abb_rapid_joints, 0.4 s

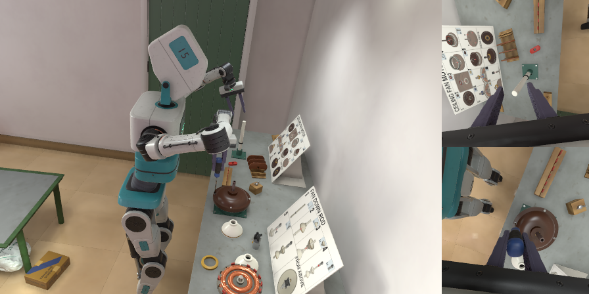R joints 120 29 -101 121 -66 81 168, 328 -80 208, 1 0 -100, 99 17 1, 29. L joints 99 71 -61 120 89 -110 -44, 422 353 320, 39 11 -91, -92 2 -39, 55. Torso joints 398. Base. Camera 268 -1362 1024, 4 88 -48, 99 1 11
T_ROB_R: MoveAbsJ [119.5,29.3,-101.0,121.3,-66.2,80.7,167.8], vmax, fine, tool0;
T_ROB_R: g_MoveTo 28.5;
T_ROB_L: MoveAbsJ [98.9,70.9,-61.3,120.3,89.3,-110.2,-43.7], vmax, fine, tool0;
T_ROB_L: g_MoveTo 54.9;
Set_torso [398.4];
Set_base [0.0,0.0,0.0];

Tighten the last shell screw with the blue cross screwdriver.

T_ROB_R: MoveAbsJ [119.7,29.3,-99.6,120.3,-64.7,82.5,163.3], vmax, fine, tool0;
T_ROB_R: g_MoveTo 0.0;
T_ROB_L: MoveAbsJ [99.0,70.9,-61.2,120.2,89.4,-110.2,-43.7], vmax, fine, tool0;
